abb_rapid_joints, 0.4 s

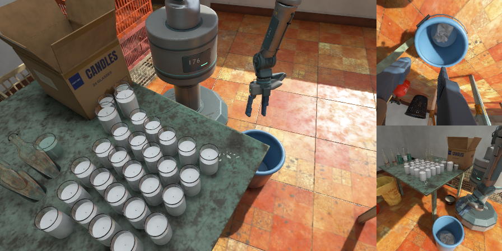R joints -37 69 117 46 -30 10, 445 204 466, 42 -14 -90, 29 96 -1, 61. Torso joints 36. Camera 977 -379 1305, -58 22 -78, 42 91 -6
MoveAbsJ [-37.4,69.4,117.2,45.5,-30.4,10.1], vmax, fine, tool0;
g_MoveTo 60.5;
Set_torso [35.8];

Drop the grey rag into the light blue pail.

Stop;
